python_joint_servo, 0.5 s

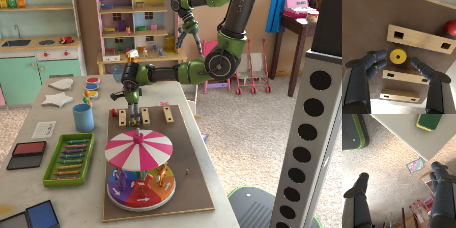R joints 2 49 28 -1 -116 -2, 651 -240 176, 2 0 -100, 100 0 2, 126, tips 0 -75 146, 12 74 147, -12 74 147. L joints 19 5 75 37 -59 113, 521 313 39, 0 0 -100, 82 -57 0, 49, tips 0 34 145, 12 -33 147, -12 -33 147. Torso joints 748. Base. Camera -336 1076 707, 56 -66 -50, -76 -65 0
right.servo_j([0.029, 0.860, 0.491, -0.022, -2.028, -0.032])
right.gripper.move(0.126)
right.move_thumb(0.000, -0.075, 0.146)
right.move_index(0.012, 0.074, 0.147)
right.move_middle(-0.012, 0.074, 0.147)
left.servo_j([0.336, 0.092, 1.305, 0.650, -1.038, 1.970])
left.gripper.move(0.049)
left.move_thumb(0.000, 0.034, 0.145)
left.move_index(0.012, -0.033, 0.147)
left.move_middle(-0.012, -0.033, 0.147)
torso.move(0.748)
base.move(0.000, 0.000, 0.000)

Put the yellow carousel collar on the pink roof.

right.servo_j([0.029, 0.863, 0.484, -0.022, -2.025, -0.032])
left.servo_j([0.336, 0.106, 1.242, 0.667, -0.999, 1.935])
left.move_thumb(0.000, 0.033, 0.146)
